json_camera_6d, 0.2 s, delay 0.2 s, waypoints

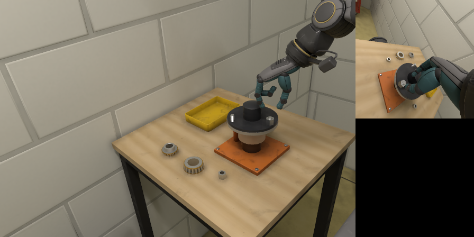R 216 -33 669, 11 85 52, -94 -7 32, 14, tips 13 20 104, 13 58 106, 6 36 63. Base. Camera 504, -12 -85 -51
{"arm": {"position": [0.216, -0.033, 0.669], "rotation": [-0.313, 0.524, -0.792, -0.943, -0.072, 0.324], "gripper": 0.014, "thumb": [0.013, 0.020, 0.104], "index": [0.013, 0.058, 0.106], "middle": [0.006, 0.036, 0.063]}, "base": [0.000, 0.000, 0.000]}

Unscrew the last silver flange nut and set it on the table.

{"arm": {"position": [0.218, -0.025, 0.674], "rotation": [-0.301, 0.522, -0.798, -0.947, -0.064, 0.316], "gripper": 0.014, "thumb": [0.012, 0.020, 0.104], "index": [0.013, 0.058, 0.106], "middle": [0.006, 0.036, 0.062]}, "base": [0.000, 0.000, 0.000]}
